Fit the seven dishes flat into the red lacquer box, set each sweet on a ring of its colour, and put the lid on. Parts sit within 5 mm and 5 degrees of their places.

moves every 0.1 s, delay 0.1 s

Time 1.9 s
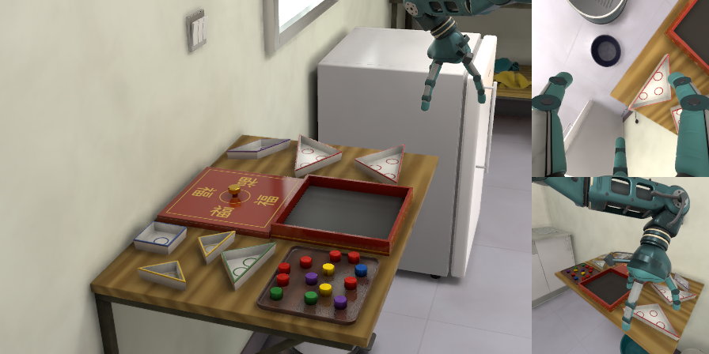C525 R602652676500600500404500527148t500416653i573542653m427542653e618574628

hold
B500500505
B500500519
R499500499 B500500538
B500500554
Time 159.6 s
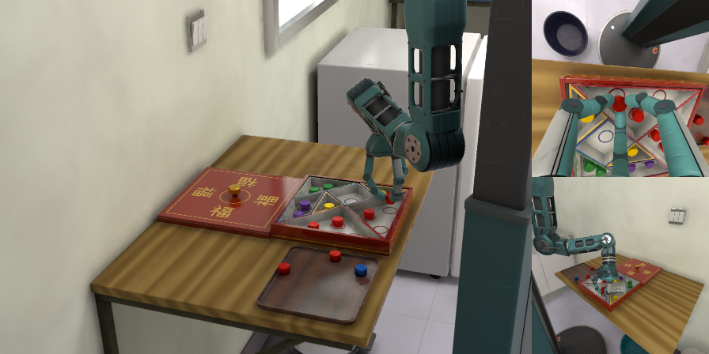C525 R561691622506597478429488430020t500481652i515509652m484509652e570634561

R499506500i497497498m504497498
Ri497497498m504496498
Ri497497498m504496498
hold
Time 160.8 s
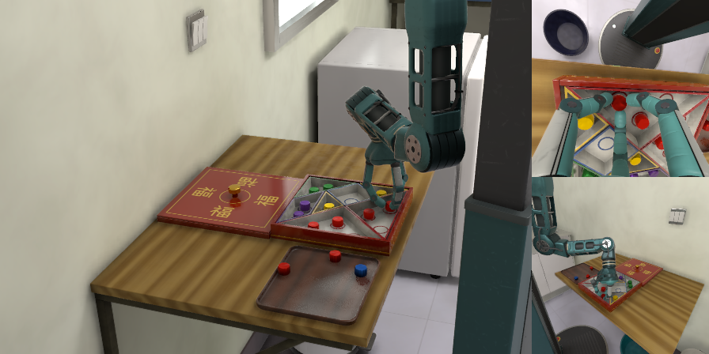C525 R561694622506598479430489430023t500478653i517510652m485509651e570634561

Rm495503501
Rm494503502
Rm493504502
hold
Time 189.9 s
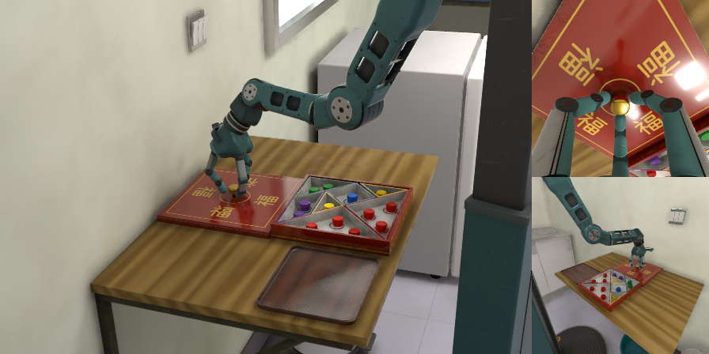C525 R472693644500600500600500492035t500474652i522513652m478513652e538626598

Rt500505500i496498500m504498500
hold
Rt500505500m504498500
Rt500505500i496498500m504498500
Rt500499500i496498500m504498500
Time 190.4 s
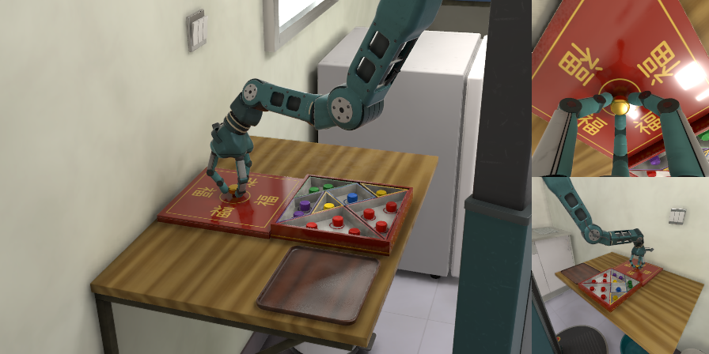C525 R472693643500600500600500492027t500478653i519511652m481511652e538626598

Rt500501500i499500500m501500500
Rt500512495i487492493m513492493
Rt500524488i475485483m526485483
Rt500530482i466480473m534480473
Ri467481475
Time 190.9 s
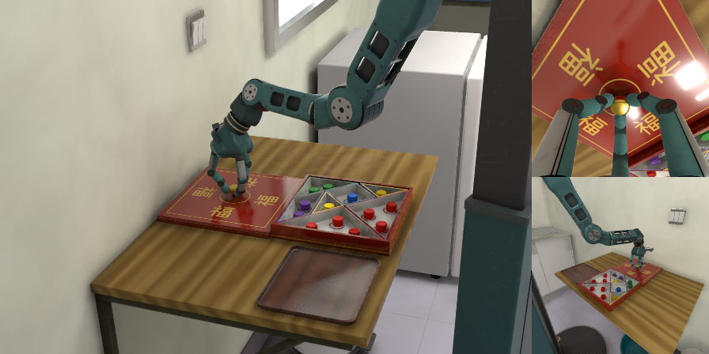C525 R472693643500600500600500492022t500480652i517510652m483510652e538626598

R500497500m533481474
R499494501
R497486501
R497478501
R498472501
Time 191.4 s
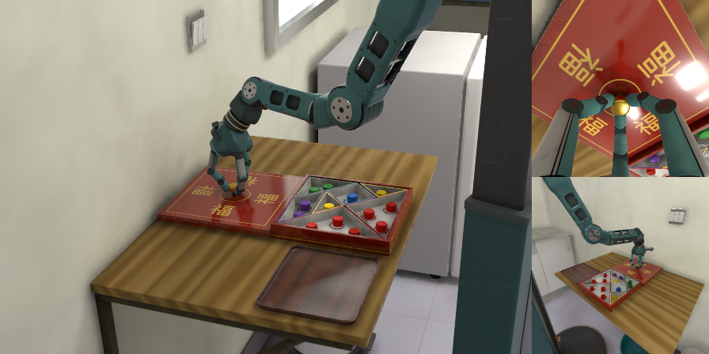C525 R472691644500600500600500492021t500481652i516509651m483510652e538626598

R499472500
R500476500
R500483500
R500490500
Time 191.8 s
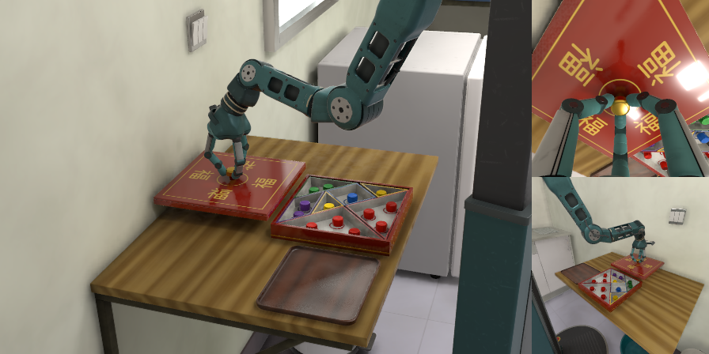C525 R471681644500600500600500492021t500481652i516509651m483510652e538626598

hold
hold
hold
R507495498
R516492494
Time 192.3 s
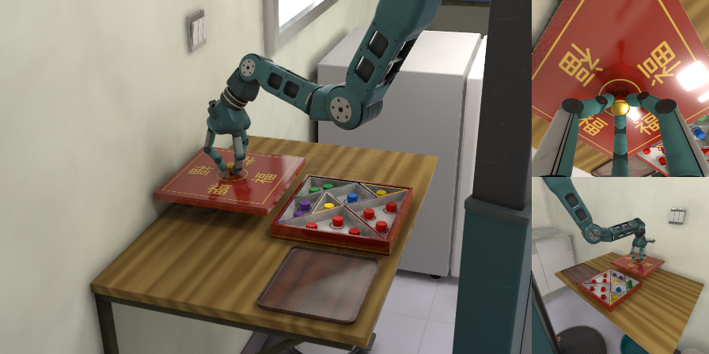C525 R471678644500600500600500492021t500481652i516509651m483510652e537626598

R530494488
R541497484
R549499481
R551498480
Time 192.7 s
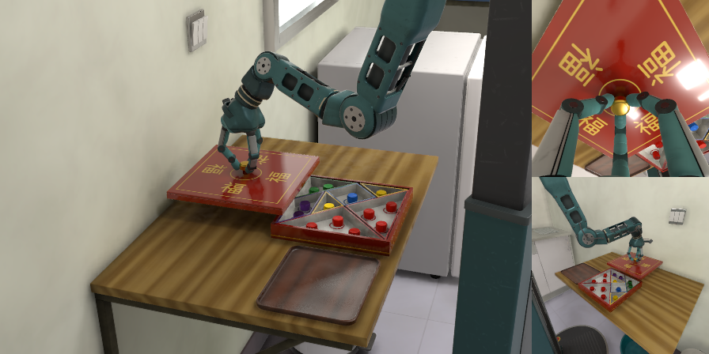C525 R482677640500600500600500492021t500481652i516509651m483510652e546630592

R552499480
R551499480
R551500480
R551500480
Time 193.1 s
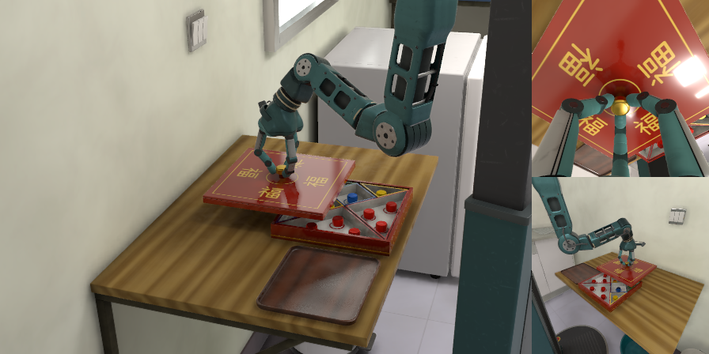C525 R503676632500600500600500492021t500481652i516509651m483510652e560634579

R551500481
R549499481
R544501482
R537504485
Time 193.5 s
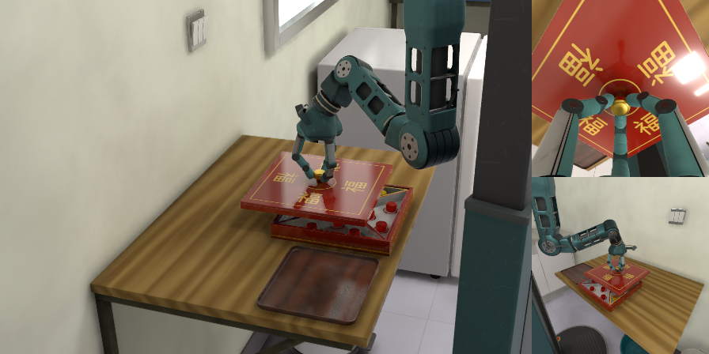C525 R524676624499600500600501492021t500481652i516509651m483510652e569634564

R524510491
R512514496
R504512499
R501506500
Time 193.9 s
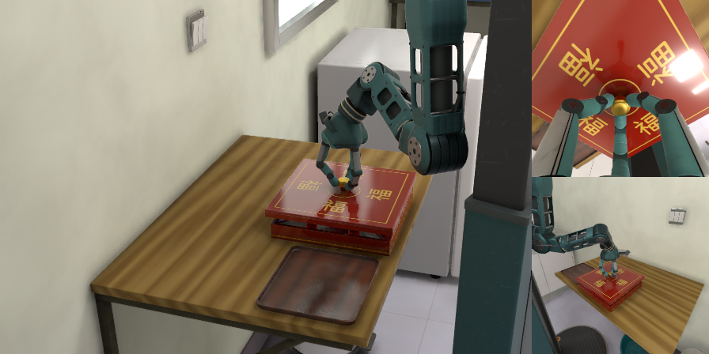C525 R535680620500600500600500492021t500481652i516509651m483510652e570633555

hold
R500500500
R500499500
hold
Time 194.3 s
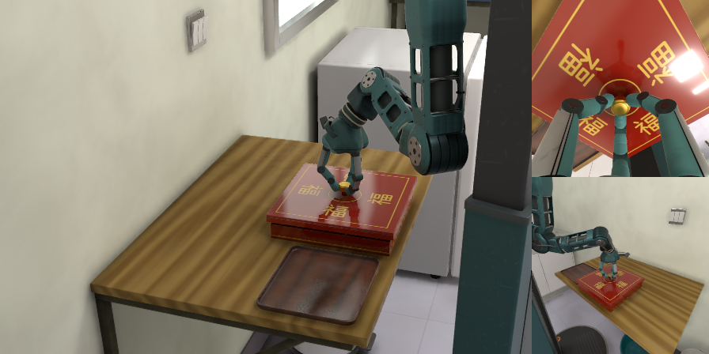C525 R535682620500600500600500492021t500481652i516509651m483510652e570633555

hold
R500501500
R500503500
R501505500
R501506500
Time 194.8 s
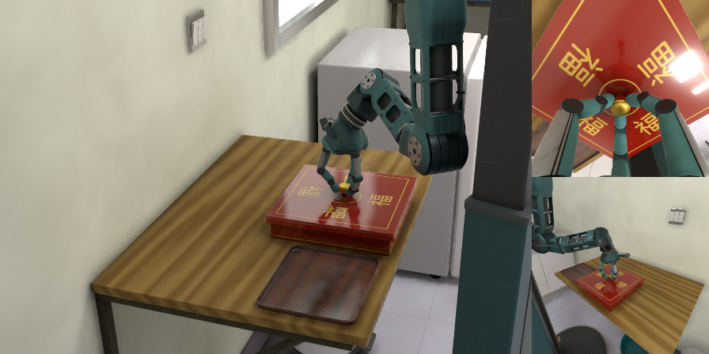C525 R535683620500600500600500492021t500481652i516509651m483510652e570633555

R500507500
R500507500
R500507499
R500506499
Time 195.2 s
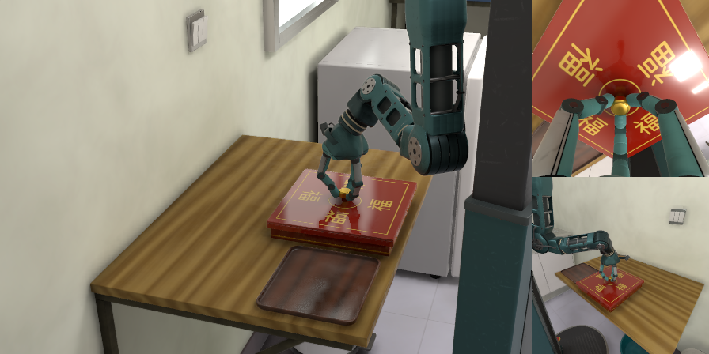C525 R535686620500600500600500492021t500481652i516509651m483510652e570633555

R500503500
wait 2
R500502500t500514493i482490490m518489489
Rt500499500i499500500m501500500
Ri501500500m499500500
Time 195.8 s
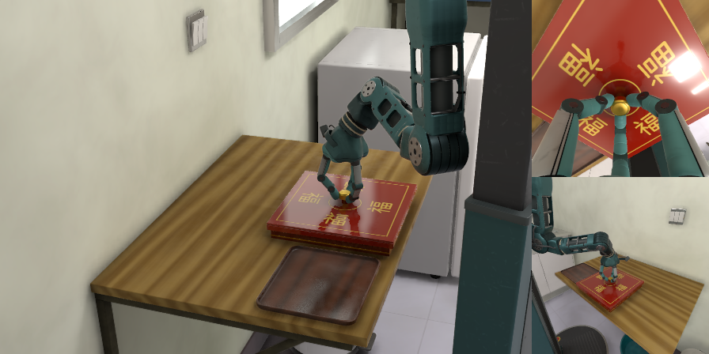C525 R535687620500600500600500492022t500481652i516509651m483510652e570632555

Rt500499500i501501500m499501500
Rt500499500i501501500m499501500
Rt500498500i502501500m498501500
Rt500491500i508505500m492504500
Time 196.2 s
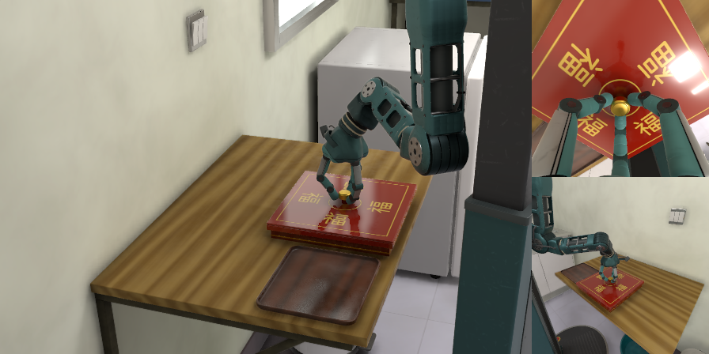C525 R535688620500600500600500492027t500478652i519511652m481511652e570633555

Rt500484500i514508500m486508500
Rt500482500i516509500m484509500
R500499500t500487500i513507500m487507500
hold
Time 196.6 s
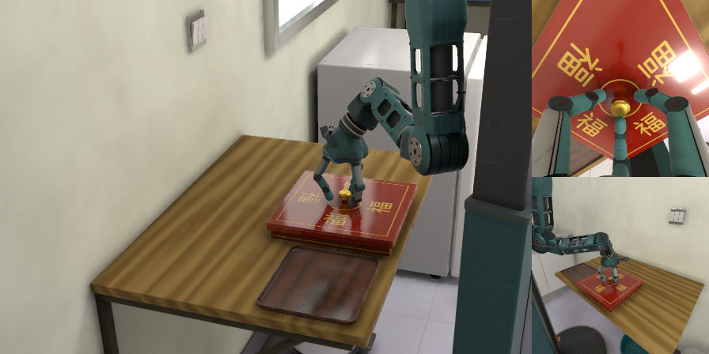C525 R535688620500600500600500492054t500464652i530517652m470518652e570633555

hold
hold
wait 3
R500499500
hold
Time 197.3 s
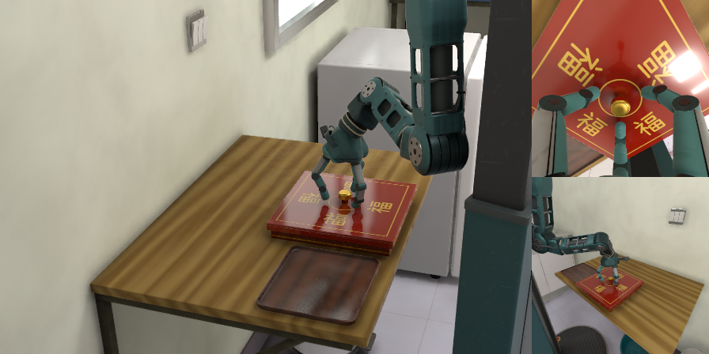C525 R535688620500600500600500492070t500457652i538522652m462522652e570632555

R500496500
R500493500
R500485500501500501500
R500475500502500502500
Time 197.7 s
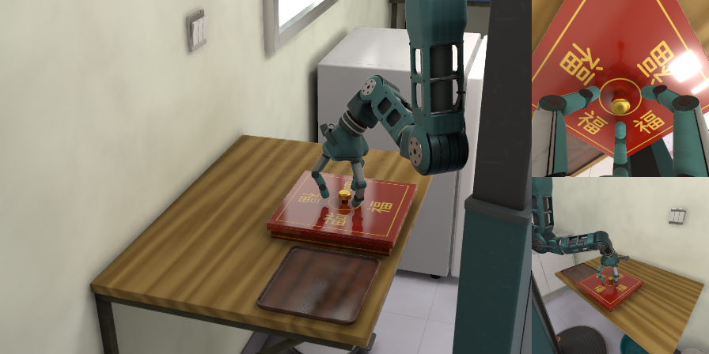C525 R535686620500600500600500492070t500457652i538522652m462522652e570633555

R500465499504500503500
R500458499507500504500
R501455499509500505500
R501456499510500506500
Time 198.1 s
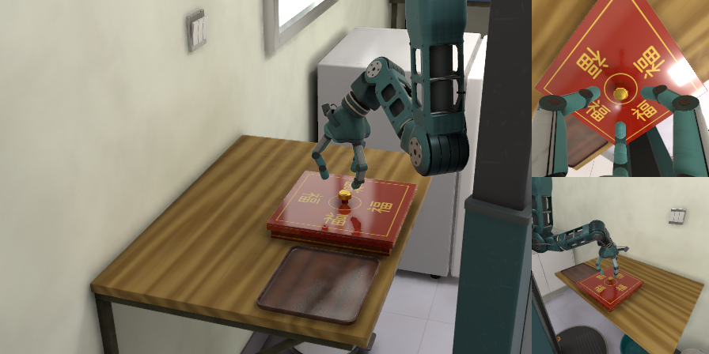C525 R535673620496600506600505492070t500457652i538522652m462522652e570632552

R501462499510500507500
R500472499510500506500
R500484499507500504500
hold
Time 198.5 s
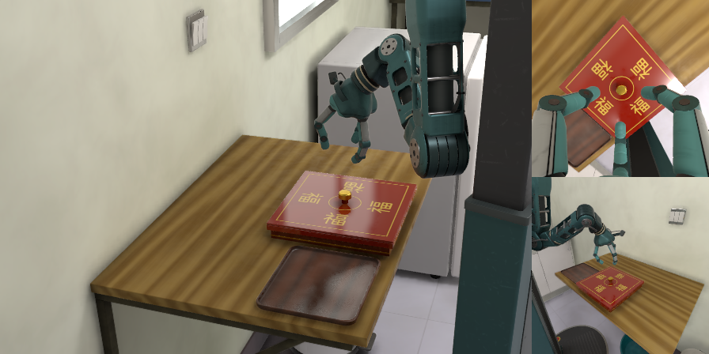C525 R535657620487597520599515493070t500457652i538522652m462522652e569631547

hold
R500500501500500500500
hold
hold
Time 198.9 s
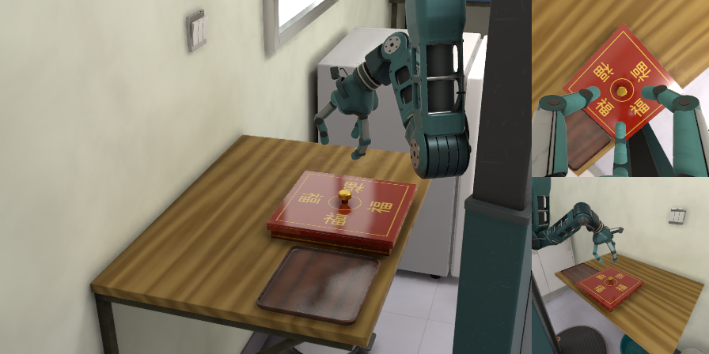C525 R535655620486596523598516494070t500457652i538522652m462522652e569630546

hold
hold
hold
hold
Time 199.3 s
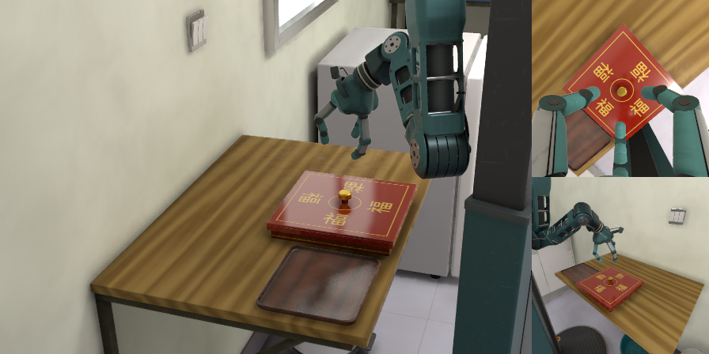C525 R535655620485596523598516494070t500457652i538522652m462522652e569630546

hold
hold
hold
hold
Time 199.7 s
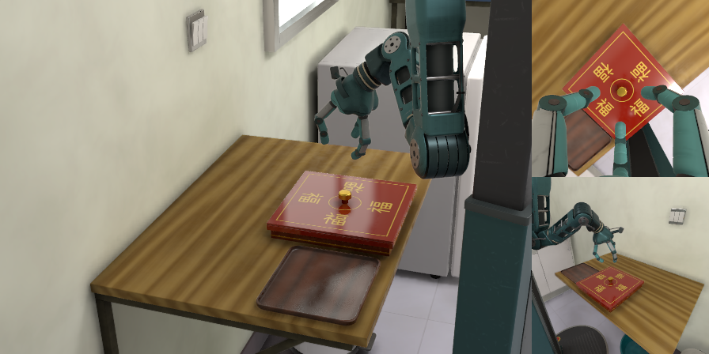C525 R535655620485596523598516494070t500457652i538522652m462522652e569630546

done
